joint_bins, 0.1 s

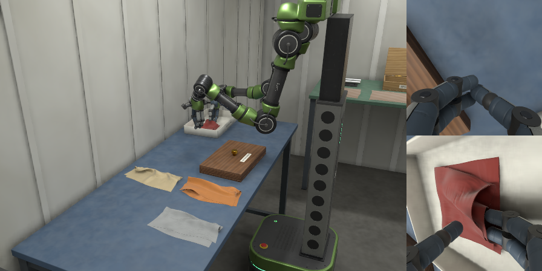R joints 9 22 61 78 -98 82, 585 -101 902, -1 63 -78, 2 -78 -63, 26, tips 0 -22 145, 12 21 147, -12 21 147. L joints 20 6 121 32 -101 137, 484 308 1022, -1 1 -100, 80 -59 -2, 0, tips 0 4 145, 12 -4 147, -12 -4 147. Torso joints 698. Base. Camera -290 1911 1690, 39 -84 -38, -91 -42 -1

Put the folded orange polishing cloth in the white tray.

130 129 128 128 126 128 52 128 128 128 128 128 128 128 128 128 128 128 128 128 128 128 1 128 128 128 128 128 128 128 128 128 128 128 128 128
